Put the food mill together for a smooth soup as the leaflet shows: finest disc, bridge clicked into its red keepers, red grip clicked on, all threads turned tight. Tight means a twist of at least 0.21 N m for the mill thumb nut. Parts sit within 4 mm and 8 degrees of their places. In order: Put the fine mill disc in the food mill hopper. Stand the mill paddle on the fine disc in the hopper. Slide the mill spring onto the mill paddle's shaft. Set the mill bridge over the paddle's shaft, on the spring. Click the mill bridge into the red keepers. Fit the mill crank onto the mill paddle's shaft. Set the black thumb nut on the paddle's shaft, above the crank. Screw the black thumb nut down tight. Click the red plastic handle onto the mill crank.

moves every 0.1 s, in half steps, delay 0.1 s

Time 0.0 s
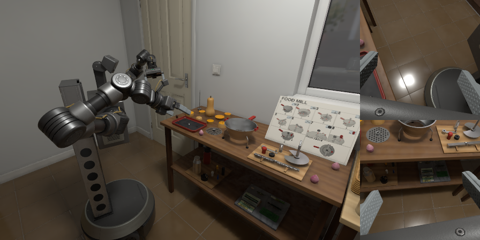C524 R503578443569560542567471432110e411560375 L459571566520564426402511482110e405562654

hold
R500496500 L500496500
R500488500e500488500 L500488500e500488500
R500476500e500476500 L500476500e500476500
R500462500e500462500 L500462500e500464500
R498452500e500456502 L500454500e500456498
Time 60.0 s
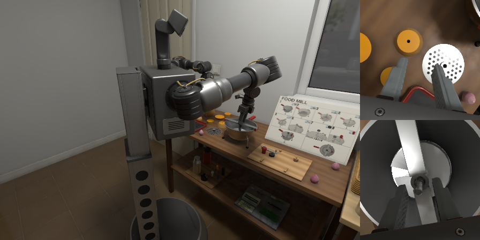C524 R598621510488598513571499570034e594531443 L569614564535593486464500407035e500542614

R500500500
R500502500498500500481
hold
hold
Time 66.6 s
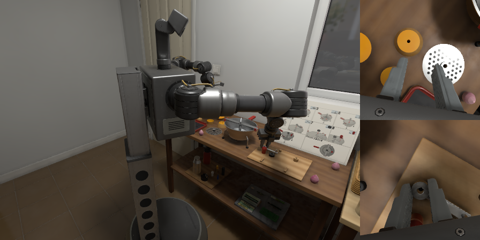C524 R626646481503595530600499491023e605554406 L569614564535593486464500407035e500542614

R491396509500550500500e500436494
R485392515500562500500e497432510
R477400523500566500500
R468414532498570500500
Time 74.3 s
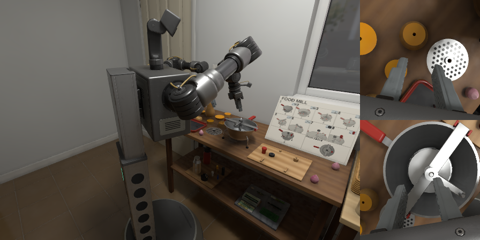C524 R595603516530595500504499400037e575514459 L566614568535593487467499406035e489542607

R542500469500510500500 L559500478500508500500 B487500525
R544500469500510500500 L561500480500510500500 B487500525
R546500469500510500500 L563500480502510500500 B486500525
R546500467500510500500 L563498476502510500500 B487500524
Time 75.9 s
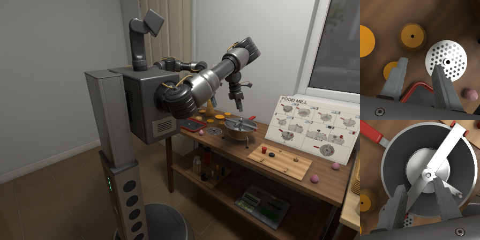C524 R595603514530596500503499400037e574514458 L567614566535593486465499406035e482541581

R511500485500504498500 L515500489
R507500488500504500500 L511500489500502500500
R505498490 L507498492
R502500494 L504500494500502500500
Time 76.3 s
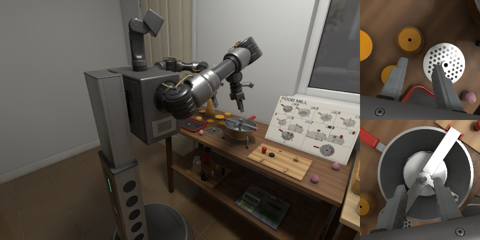C524 R597603512530595500501499400037e575514456 L569614565535593486465499406035e483541578

L502500498
R500500498
R498500500
hold
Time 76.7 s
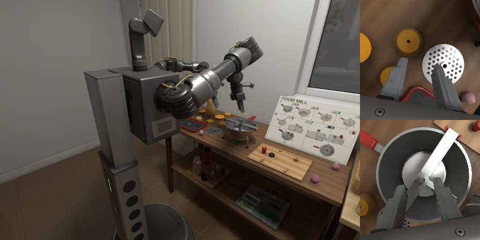C524 R597603511530595499501499400037e575514455 L569614564535593486464499407035e484541577

hold
R502502496500498500511
R513510481500484502500
R527520460500468504500
R538528443499450508500
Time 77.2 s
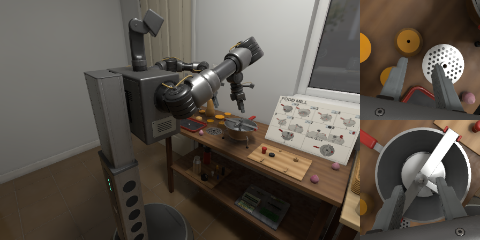C524 R597603510530596500504499400048e577514453 L569614564535593486464499407035e484541577

R540530437499436510500 L501498492500500500491
R538530441497428510500 L500498472498498496500
R535528446497428508500e541522415 L499496446497494488500
R531526450495428508500e533526426 L497492416495488480500
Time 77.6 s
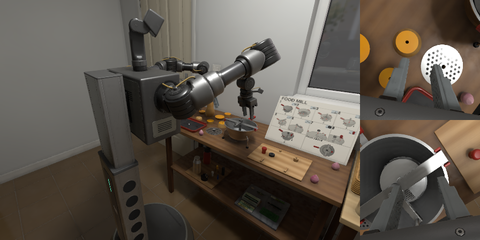C524 R605609499522597510543499410048e586516436 L570614562536592485464499407026e484541577

R529524450494428506500e530530434 L497488398492484472500
R531522450492426507500e524532444 L499488384490480465500
R531524448492426507500e521534453 L500486382489478459500
R531524450492426505500e516530465 L500484382491476456500
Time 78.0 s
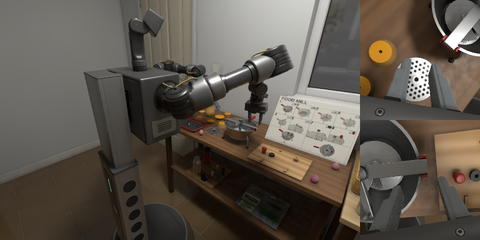C524 R612615487509599514585500448048e593524421 L569612540556582487476500403026e479549582

R529524450490426503500e512528473 L501482384491476454500
R531524448490426501500e509522483 L499484384493476456500
R533526446490428501500e507522486 L499488386495478458500
R535528446490428499500e507526490 L507492391500480462500
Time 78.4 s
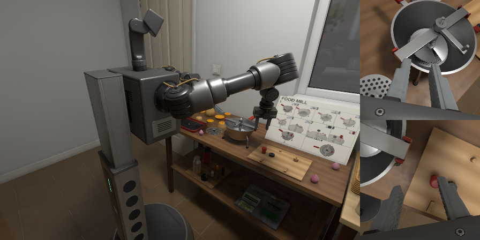C524 R617619478501599510599500490048e595528417 L569609520577563493491500400026e483556579

R534534444490428499500e507530490 L514502403500484468500
R536540444492430497500e507530492 L520512431501488478500
R537546446492434497500e507532490 L522520461501492488500
R527548460494448496500 L517514485502496494500e517496481
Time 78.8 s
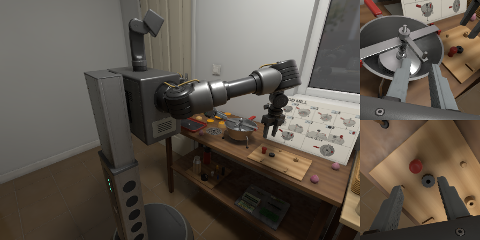C524 R624626467498600504592500538048e596533415 L571609500589545502502500400026e495566565

R516546475496464496500 Le506494494
R507530488498480498500
R502510496498492498500
hold
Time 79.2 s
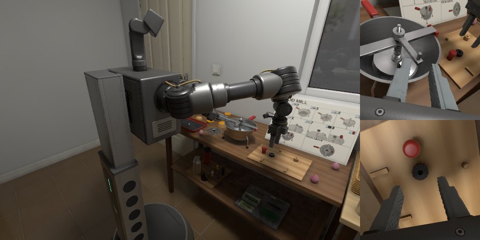C524 R629635460500600500578500563048e597538414 L573611498590543504504500400026e497566563

hold
hold
R500526502 L522512501
R500550502 L544522501
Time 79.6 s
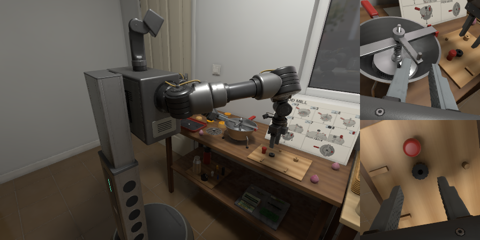C524 R629636461500600500578500563048e597539415 L574612498590543504504500400026e497565562

R500564500 L556526502
R500558500 L552524503
R500544500 L540518501
R498530500 L526512500
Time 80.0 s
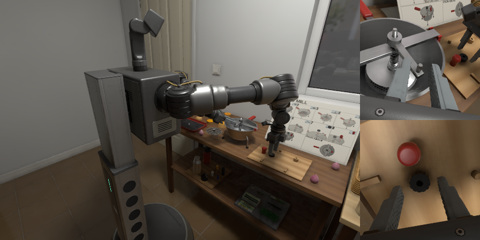C524 R629647461500600500578500563048e598545417 L584616499590543504504500400026e500562559

R498514500 L512506501
hold
R500500500
R500500500500500500470 L500498500500500498475
hold
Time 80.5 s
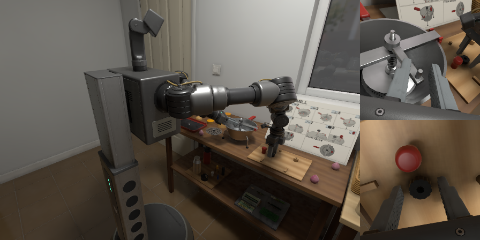C524 R628650461500600500578500563048e598548417 L587617499590543504504500400026e502562557

hold
hold
hold
hold
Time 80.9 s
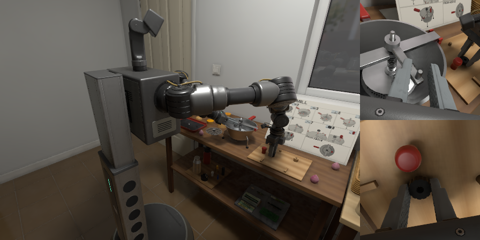C524 R629650461500600500578500563029e598548417 L587617499591542504504500400009e502561557

hold
hold
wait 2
R500468500500494500500
R496436504500486500500
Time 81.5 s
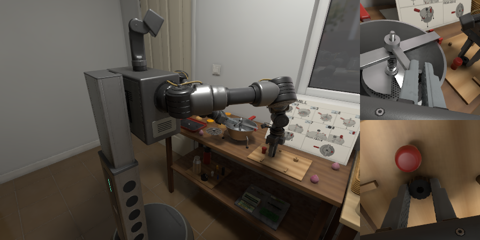C524 R628650461500600500578500563029e598548417 L587617499591542504504500400007e502561557

R491402517502474500500
R480390527500462500500
R471388548500450500500
R460396567498442502500
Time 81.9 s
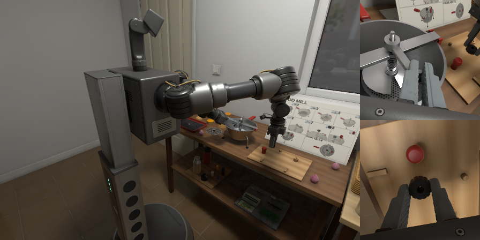C524 R626630464501600501563499577029e596532417 L587617499591542504504500400007e502561557

R449414583498438502500
R442430594498438500500
R436448600500440500500
R435458606500440500500
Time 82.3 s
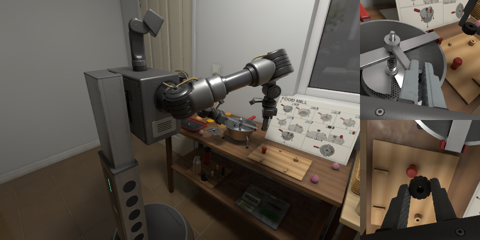C524 R616614481500600500525500597029e590521431 L587617499591542504504500400007e502561557

R435472604500446500500e450462591
R438480600500456500500e440458592
R449488579500470500500e447468576
R464492558502480500500e463484552
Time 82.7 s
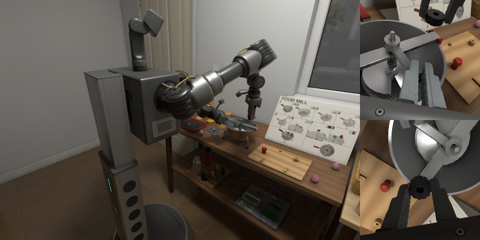C524 R605609499500600499494501600029e582516445 L587617499591542504504500400007e502561557

R484498531e482494525
R495500510
R500500500
hold
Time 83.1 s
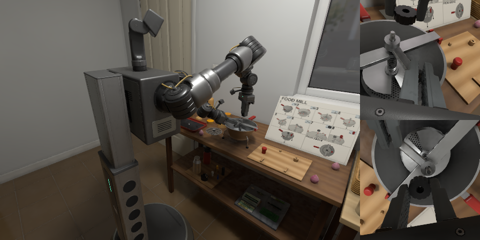C524 R600608508500600500485500599029e577513452 L587617499591542504504500400007e502561557

hold
R491504513498508500500
R483510523498516500500
R483516521500514500500
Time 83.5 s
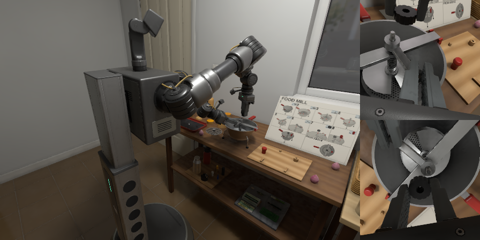C524 R600608508500600500486500599029e577514453 L587617499591542504504500400007e502561557

R491514513502508500500
R496510502
L500502498
hold
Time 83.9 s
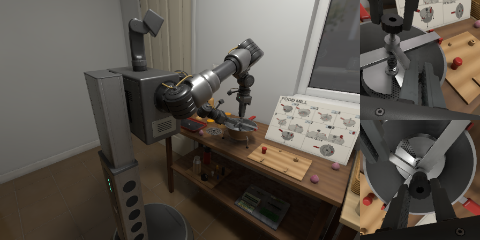C524 R597611511500600500493500600029e576516455 L587617499591542504504500400007e502561557

hold
hold
R502504500
R502508500
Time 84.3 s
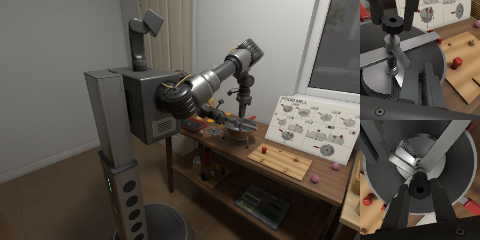C524 R597611511500600500493500600029e576516455 L587617499591541504504501400007e502561557

R500510500
R500508502 L500500500498500502500
R500508500
R500510500
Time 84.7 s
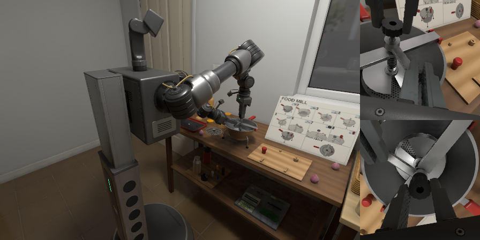C524 R597612511500600500493500600029e577517455 L587617499591542504504500400007e502562557

R500510500
R500510500
hold
hold
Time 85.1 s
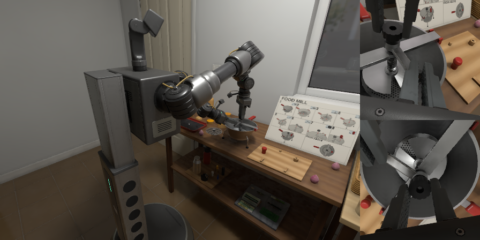C524 R597614511500600500493500600029e577518456 L587617499591542504504500400007e502561557

R500508500
R500510500500508500500
R500512500500546500500
R500512500500590502500
R502512500500616502500
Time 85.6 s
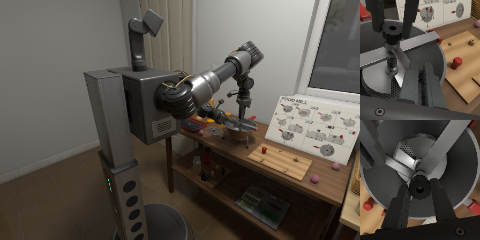C524 R597614511501600500505500600029e577519456 L587617499591542504504500400007e502562557

R502512500500622502500
R502512500500622500500
R500512500500622500500
R500512500500622502500
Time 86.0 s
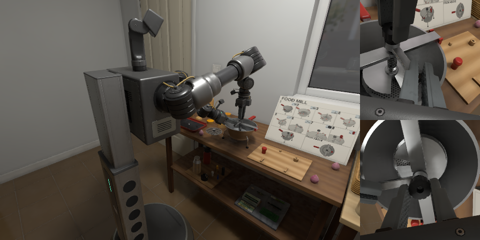C524 R597614511500600500575500566029e580524454 L587617499591542504504500400007e502562557

R502512500500622502500e510526497
R502512500500622502500e506518500
R500512500500622502500e502508502
R500512500500624502500e504512500
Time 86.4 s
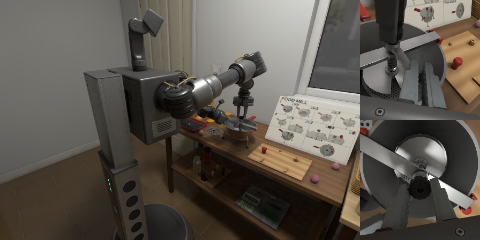C524 R597614511500600501599500489029e582528453 L587617499591542504504500400007e502562557

R500512500500622502500e502508502
R500512500500622502500e500504502
R500512500500622502500e500504502
R500512500500622502500e502508500
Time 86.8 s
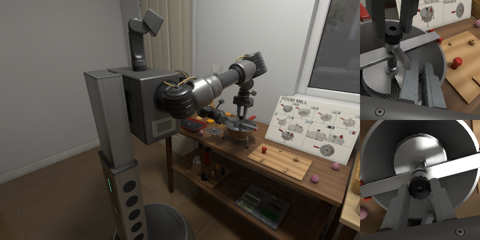C524 R597614511501600501549500413029e582528453 L587617499591542504504500400007e502562557

R500512500500622502500e500506504
R500512500500624502500e502510502
R500512500500624502500e502510502
R500512500500624502500e502510502
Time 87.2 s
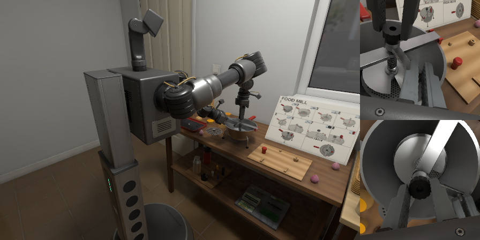C524 R597614511501600500478501402029e582528453 L587617499591542504504500400007e502562557

R502512500500622502500e500504502
R500512500500622502500e500504502 L500502500
R500512500500622500500e500506502
R500512500500622500500e502510502
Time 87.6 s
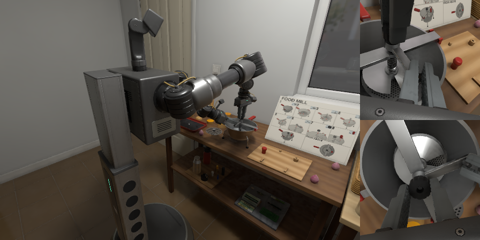C524 R597614511500600500413501451029e582528453 L587617499591542504504500400007e502562557

R502512500500622502500e502510502
R502512500500622502500e500504502
R500512500500622502500e500506502
R500512500500624502500e504514500
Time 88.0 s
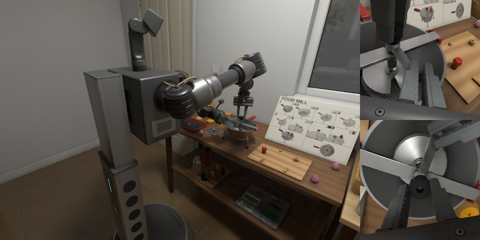C524 R597614511501600500405500532029e582528454 L587617499591542504504500400007e502561557

R500512500500614502500e504514500
R500512500500576502500e502508500
R500510500
R500506500500500500500
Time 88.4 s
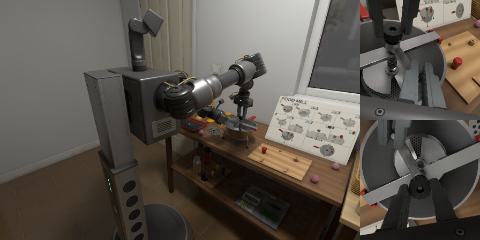C524 R597614511500600500451500587029e582529454 L587617499591542504504500400007e502562557

R500502500500488500500
R500500500500488502500
hold
hold
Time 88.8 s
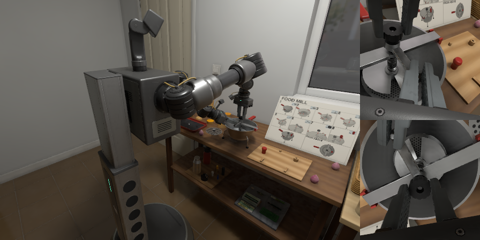C524 R597614511500600500448500585029e582529453 L587617499591542504504500400007e502562557

R500500500500500500500
hold
R500500500500500500510
R500500500500500500508
hold
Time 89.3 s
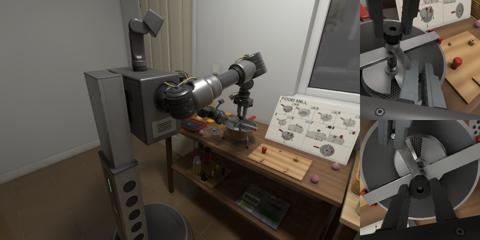C524 R597614511500600500447500585039e582529454 L587617499591542504504500400007e502562557

hold
R500500500500476500500
R500502500500432500500
R500502502500396500500
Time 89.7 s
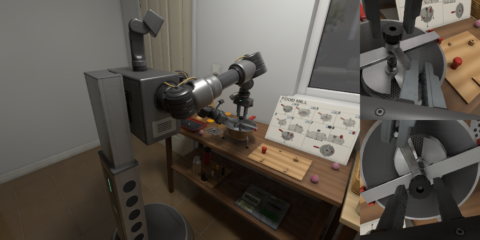C524 R597614511500600500438500579037e582528454 L587617499591542504504500400007e502562557

R500500502500382500500e488474507
R500498500500380500500
R500500498500380500500
R500502500500380500500e498496500
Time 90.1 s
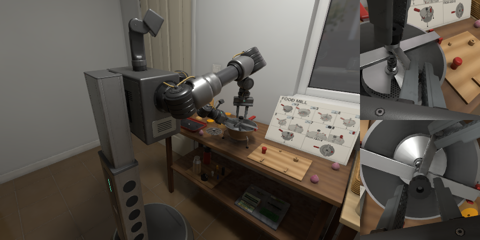C524 R597614511500600500401500510037e580524454 L587617499591542504504500400007e502561557

R500500500500380500500e502506500
R502502500500380500500
R500500500500380500500e500500500
R500500500500382500500e502502498
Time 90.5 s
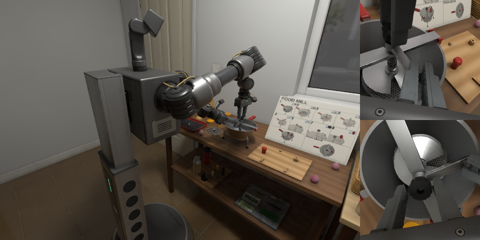C524 R597615511500600500425500434037e580523454 L587617499591542504504500400007e502562557

R500500500500380498500e502502500
R500502500500380500500e500500500
R500500500500380500500e498498502
R500500500500382500500e500500500
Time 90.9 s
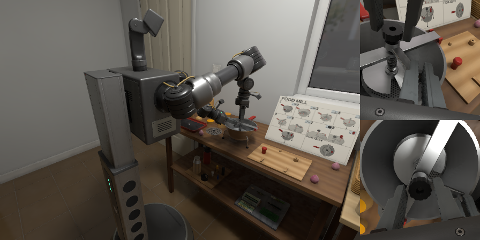C524 R597615511500600500508500400037e580523454 L587617499591542504504500400007e502561557

R500500502500380500500e500500500
R500502500500380500500e502504500
R500502500500380500500
R500500500500382500500e500500500
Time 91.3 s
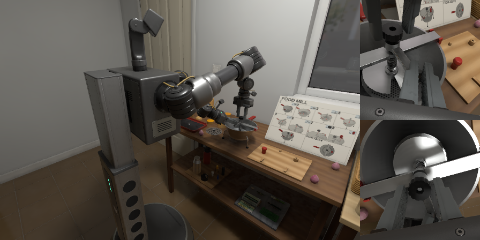C524 R597615511500600500572500431037e580523455 L587617499591542504504500400007e502561557

R500498500500380500500e500500500
R500502500500382500500e502504498
R500502500500380500500e500500500
R500500500500380500500e502502498
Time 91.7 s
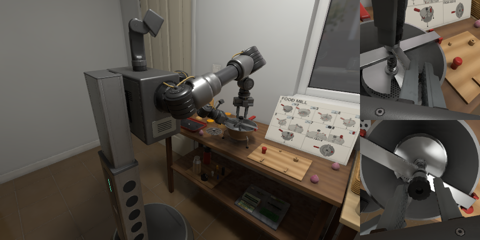C524 R597615511500600500600500506037e580523455 L587617499591542504504500400007e502561557

R500500500500380500500e500500500
R500500500500382500500e498498502
R500500502500380500500
R500500500500378500500
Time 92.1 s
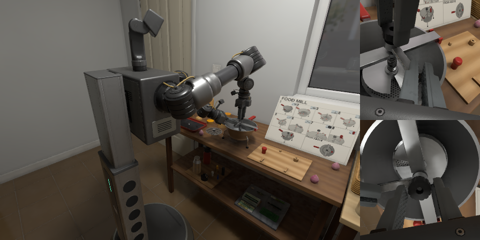C524 R597615511500600500563500578037e580523455 L587617499591542504504500400007e502562557

R500500500500380500500
R500500500500406500500
R500500500500450500500
R500500500
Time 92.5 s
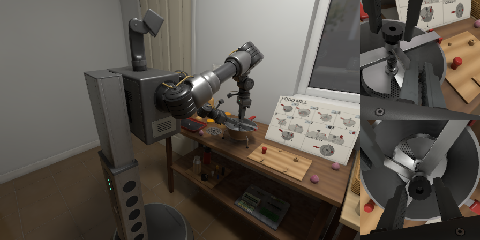C524 R597615511500600500494500600037e577519456 L587617499591542504504500400007e502561557

hold
R500500500500500500481
hold
R500500500
hold
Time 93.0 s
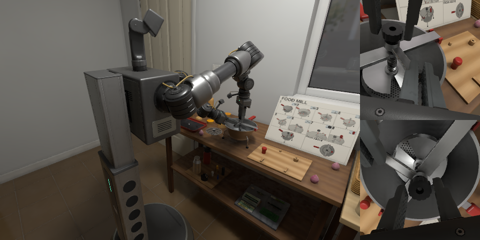C524 R597615511500600500493500600030e577518456 L587617499591542504504500400007e502561557

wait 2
R500504500
R500510500
R500512500500526500500
R500512500500570500500
R502512500500606500500
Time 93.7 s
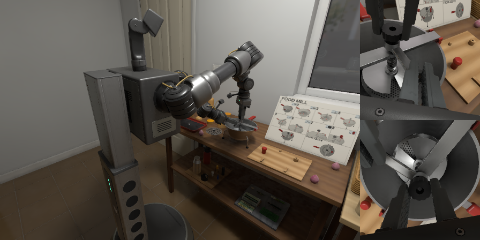C524 R597615511500600500505500600029e578520456 L587617499591542504504500400007e502561557

R502512500500620502500
R502512500500622502500
R500512500500624500500
R500512500500624500500
